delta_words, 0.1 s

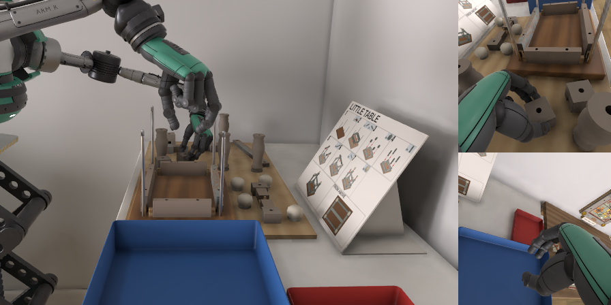R -60 153 703, 2 100 0, 97 -2 -24, 31, tips 15 24 124, 24 70 125, 6 70 126, -10 40 66, -21 39 59. L -120 403 1377, -38 89 -25, -57 -1 82, 36, tips 17 -19 126, 22 -71 126, 4 -71 126, -10 -40 66, -22 -39 60. Base. Camera 459, 1 27 96, 100 -4 0

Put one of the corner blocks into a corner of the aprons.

R right 0 open 1t500500500i500500500m500500500r500500500l500500500 L up 7 close 15t500475495i499510498m500511496r500500500l500500500 B500500500
